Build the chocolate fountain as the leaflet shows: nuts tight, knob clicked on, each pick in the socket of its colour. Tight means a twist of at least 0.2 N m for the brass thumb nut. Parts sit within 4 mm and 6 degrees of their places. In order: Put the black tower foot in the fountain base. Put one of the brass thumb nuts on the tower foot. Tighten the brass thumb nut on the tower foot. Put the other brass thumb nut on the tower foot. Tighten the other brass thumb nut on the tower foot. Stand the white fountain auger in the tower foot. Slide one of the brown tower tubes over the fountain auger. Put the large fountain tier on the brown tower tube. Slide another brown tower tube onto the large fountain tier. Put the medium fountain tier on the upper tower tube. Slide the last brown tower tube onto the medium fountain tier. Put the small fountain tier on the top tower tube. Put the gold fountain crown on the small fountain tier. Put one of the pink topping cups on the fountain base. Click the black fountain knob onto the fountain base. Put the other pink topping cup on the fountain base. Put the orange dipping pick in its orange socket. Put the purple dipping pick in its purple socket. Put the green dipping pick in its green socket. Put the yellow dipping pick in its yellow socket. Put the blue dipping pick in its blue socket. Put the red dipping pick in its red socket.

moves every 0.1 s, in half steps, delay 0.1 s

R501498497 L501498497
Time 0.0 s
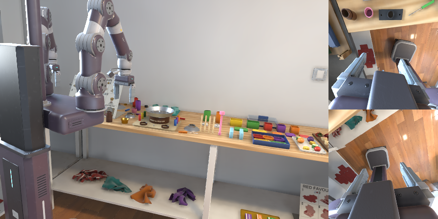C515 R452575571500600500584500446094e432469526 L326575649500600500584500446094e337474597

R510496492502504499500 L503504501500502500500
R525490482503510497500 L507516508500504500500
R547484470502516495500 L515532518500506500500
R564480460504522494500 L525546527500508500460
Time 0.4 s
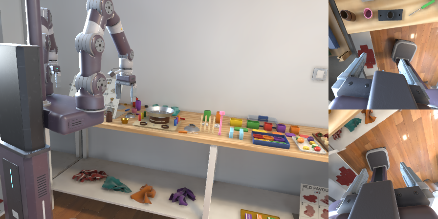C515 R456574569502600502582500442094e432468525 L327578650500600500583500445094e337475598

R580476450505526492500 L533562539500512500500
R588472445505530490500 L539576548502516499500
R594470443505532490500 L541584553502518499500
R595470440505534490500 L542586553502518499500
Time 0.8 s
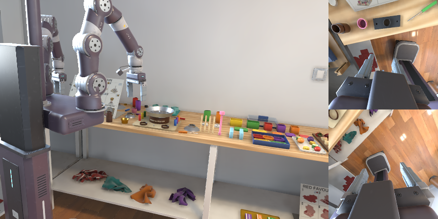C515 R472569559507600505569499427094e432467518 L333592659500600500578499437054e339483610

R595470440505534490500 L542586553503516501500
R595470440504534488500 L542586553503516501500
R595470440504532488500 L539582550502516499500
R595470438505532490500 L532576542502516499500
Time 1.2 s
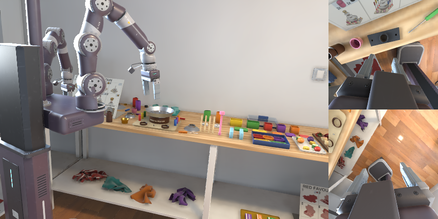C515 R492563547515599507549498413094e433467516 L342610671500600499570500428054e343498625

R596470437505534490500 L524564532502512499500
R596470437505534490500 L516552520502508499500
R582474445505528490500 L508536510502506499500
R558480460503520490500 L503522501
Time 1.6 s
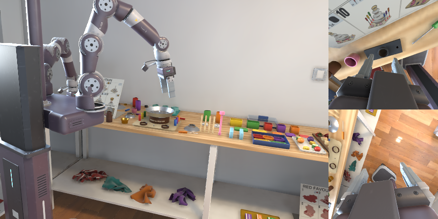C515 R511557534523597507528500404094e439467515 L347623677500600499564499423054e346512633

R534488475500512494500 L499510498
hold
R503498497499502498500
hold
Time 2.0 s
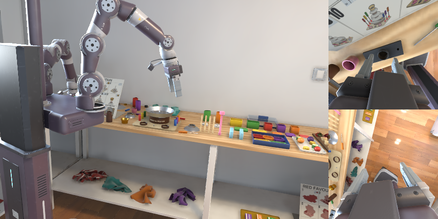C515 R517555530526596506521500402094e442468515 L347626677500600499563500422054e346514634

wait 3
R499498496
L499496496
hold
hold
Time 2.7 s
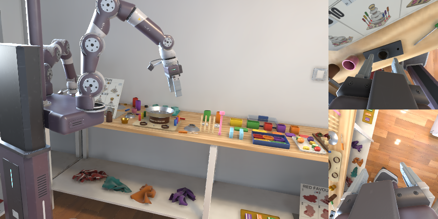C515 R517554530527596506521500402094e442468515 L347625677500600500563500422054e346514634

hold
L503508503
L505518507502500499500
L504526505
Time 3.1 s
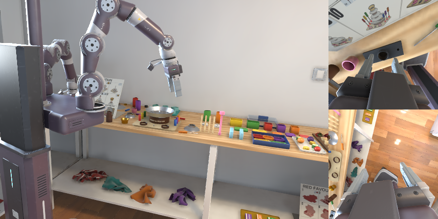C515 R517554530527596506520500402094e442468515 L347627677500600499563500422054e346514634

L503526503
L500520500
L499514498
L499506498
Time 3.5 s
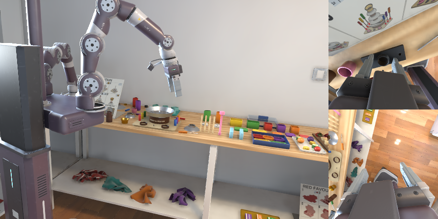C515 R517554530527596506521500402094e442468515 L348632678500600500563500422054e346519636

hold
hold
L499498498500502500477
hold
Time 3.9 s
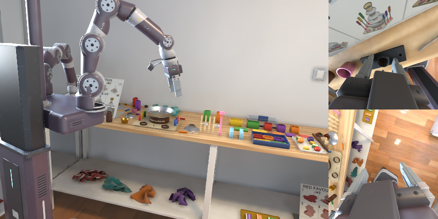C515 R517554530527596506520500402094e442468515 L348632678500600500563500422054e346520636

hold
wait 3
L499488498
L499472498500498500500
L496450495502490499500
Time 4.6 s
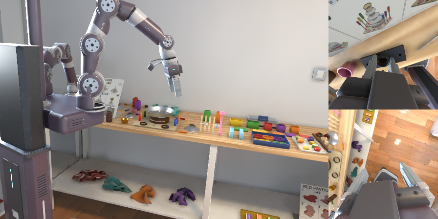C515 R517554530527596506520500402094e442468515 L348631678500600500562500422035e346519636

L491430488506480498500
L482416481508472497500
L478412474508466497500
L475412471508462497500
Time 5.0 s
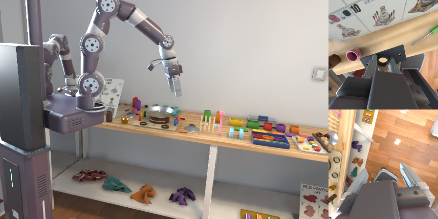C515 R517554530527596506520500402094e442468515 L345617676501600505574502433035e345507631

L472412470508460497500
L471412468508462497500
L471412466508462497500
L469414467509462497500
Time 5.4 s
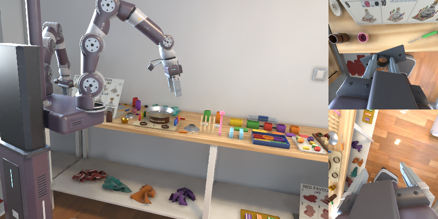C515 R517554530527596506520500402094e442468515 L340599669501599512590504456035e342491619

L469414467509462497500
L469414467508460497500
L469414467508460497500
L469412467508462497500
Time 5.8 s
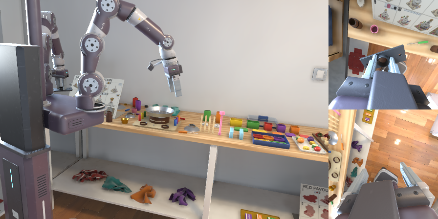C515 R517554530527596506520500402094e442468515 L333581662499598519599504483035e340479604

L468412465508462497500
L469412467508462497500
L470414470508462497500
L477432477506470498500
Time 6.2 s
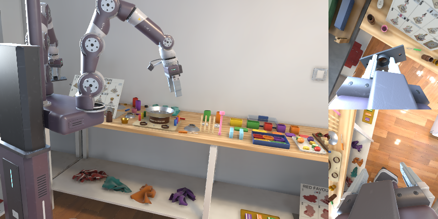C515 R517554530527596506520500402094e442468515 L327563656496597524599501511035e341470587

L481450483504478501500
L491474493
L497490497502496499500
L498498501
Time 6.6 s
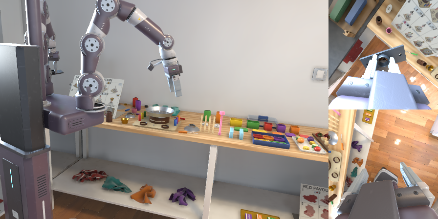C515 R517554530527596506520500402094e442468515 L324555653493596526597501524035e342468578

hold
R499498498
R499490498e502490499 L499490498e501488502
R500476500e503476501 L499474498e501474502
